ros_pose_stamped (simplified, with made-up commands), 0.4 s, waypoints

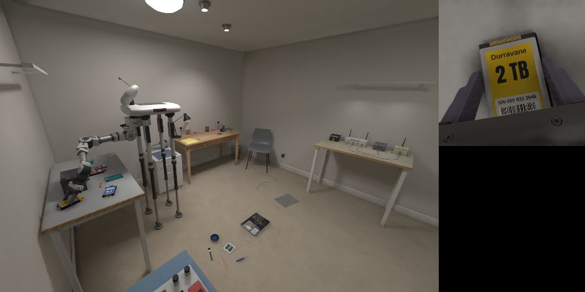R 781 446 29, 59 20 -78, 33 -94 0, 69. Base. Camera 629 1843 784, -62 -71 -33, -75 66 2
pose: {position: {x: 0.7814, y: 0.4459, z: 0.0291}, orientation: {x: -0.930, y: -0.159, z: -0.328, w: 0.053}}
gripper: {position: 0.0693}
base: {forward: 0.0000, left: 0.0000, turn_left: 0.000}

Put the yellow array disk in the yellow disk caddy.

pose: {position: {x: 0.7814, y: 0.4452, z: 0.0271}, orientation: {x: -0.930, y: -0.159, z: -0.328, w: 0.053}}
gripper: {position: 0.0923}
